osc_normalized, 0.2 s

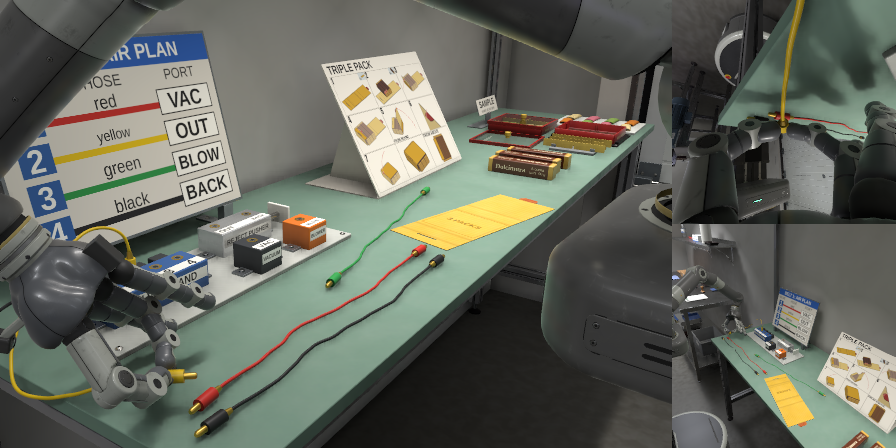R 496 249 38, -43 -48 -76, 64 -76 12, 6, tips 0 -16 158, 30 110 168, 0 13 160, -30 108 170. Camera 14 598 406, 57 -75 -34, -79 -61 1

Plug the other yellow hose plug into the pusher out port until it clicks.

[0.079, -0.095, 0.140, 0.072, -0.078, -0.087, 1.00, 0.000, -0.041, 0.040, 0.000, -0.027, 0.020, 0.000, 0.056, 0.056, 0.000, -0.028, 0.020]
